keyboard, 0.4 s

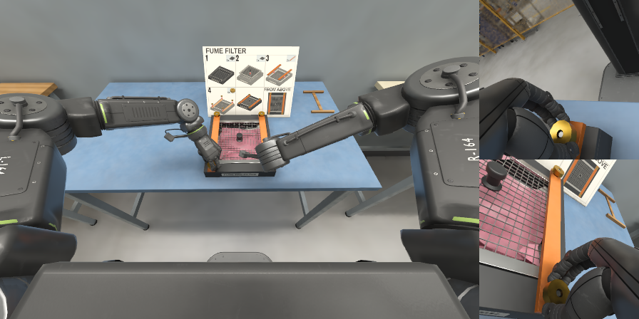R 104 491 320, -2 100 -3, 41 3 91, 20, tips 11 24 104, 21 55 104, 6 58 105, -9 36 47, -18 35 43. L -106 490 317, -1 100 1, -72 -1 69, 21, tips 14 -23 104, 20 -56 105, 5 -57 105, -9 -36 47, -18 -36 43. Base. Head 0 55. Camera 553, 0 82 57, 100 0 0

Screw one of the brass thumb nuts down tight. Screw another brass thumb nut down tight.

R> d4 r2 i1 e26 l1 x15 thumb 2 7 -3 index -1 -3 -1 middle 0 -3 -1 L> w1 e13 x16 thumb 1 -4 -3 index 0 2 -1 middle 0 1 -1
